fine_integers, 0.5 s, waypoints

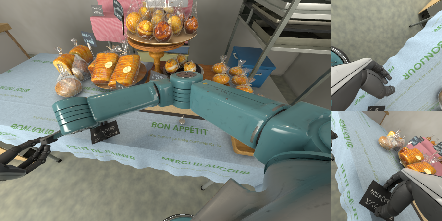R 591 3 14, 1 0 -100, 97 -26 1, 53, tips 11 6 124, 21 72 125, 4 76 125. L 625 188 35, 68 -69 -26, 18 -18 97, 17, tips 15 -31 125, 21 -63 126, 4 -63 126. Camera 236 -45 418, 53 -38 -76, -58 -82 0
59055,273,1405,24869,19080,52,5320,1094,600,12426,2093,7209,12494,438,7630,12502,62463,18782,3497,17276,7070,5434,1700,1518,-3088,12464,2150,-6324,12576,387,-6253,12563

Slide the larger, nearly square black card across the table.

59685,1139,604,28006,13921,90,3775,1526,1227,12489,2102,7446,12551,433,7656,12526,62557,18796,3400,17278,7079,5418,1718,1480,-3163,12464,2147,-6331,12575,390,-6207,12558
